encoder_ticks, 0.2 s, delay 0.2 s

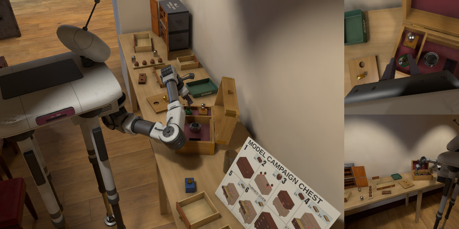R joints 72 97 -63 137 -93 93 68, 642 -20 155, 49 -2 -87, -5 -100 0, 31. Torso joints 535. Base. Camera -56 -1166 1115, 36 70 -62, 88 -48 -3
2867,3151,1334,3604,993,3103,2827,31,535,0,0,2048

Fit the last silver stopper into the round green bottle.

2864,3154,1337,3598,996,3105,2825,0,535,0,0,2048
